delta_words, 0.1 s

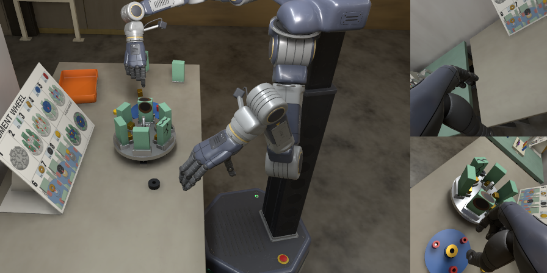R -195 830 1302, 7 100 7, 7 6 -100, 21, tips 15 22 124, 15 72 126, 7 43 74, -10 40 66, -21 39 60. L 33 713 704, 0 100 0, 98 0 22, 96, tips 15 12 123, 21 -106 124, 4 -106 125, -13 -107 122, -28 -104 102. Base. Camera 987, 2 64 77, 100 -4 0

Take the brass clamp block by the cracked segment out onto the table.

R right 15 up 15 near 50 cw 5 open 1t500500500i500500500m500500499r500500500l500500500 L right 0 B500500500
